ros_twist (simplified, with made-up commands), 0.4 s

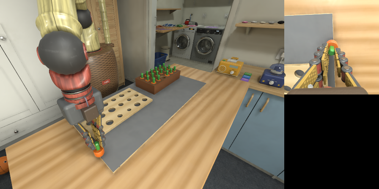R 642 -288 73, 0 0 -100, 6 -100 0, 14. Camera 933 -354 419, -61 57 -55, 69 72 -2

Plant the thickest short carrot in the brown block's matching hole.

twist: {linear: {x: -0.010, y: 0.035, z: 0.073}, angular: {x: 0.00, y: 0.00, z: 0.00}}
gripper: {position: 0.000}
